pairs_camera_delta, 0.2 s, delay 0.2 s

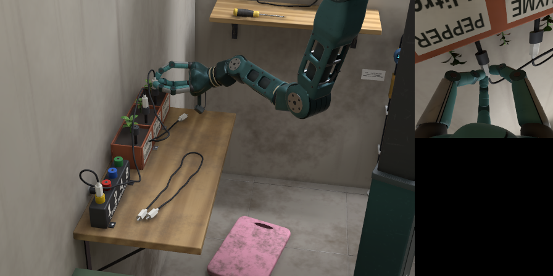R -142 -167 1805, -99 3 -10, 9 -26 -96, 4, tips 0 -6 147, 17 10 152, -5 3 149. Base. Camera 955, 2 -85 -53

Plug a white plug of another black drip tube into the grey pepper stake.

position x=-1 y=-2 z=+0 rotation rx=+0.2 ry=+0.1 rz=-0.1 grip=+34 thumb thumb_x=+0 thumb_y=+23 thumb_z=-19 index index_x=-44 index_y=-26 index_z=-43 middle middle_x=+34 middle_y=-20 middle_z=-37 | base forward=+0 left=+0 turn_left=+0.0
